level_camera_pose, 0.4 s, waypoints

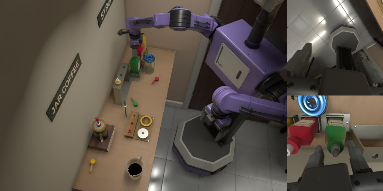R -38 1057 1068, 0 100 0, -3 0 -100, 51. L 291 870 444, 0 100 0, -46 0 89, 94. Base. Camera 1280, 1 82 57, 100 -1 0
R490764517500600500497500400051 L573718361500600500454500589094 B500500500

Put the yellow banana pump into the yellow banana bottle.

R489749511500600500552500414051
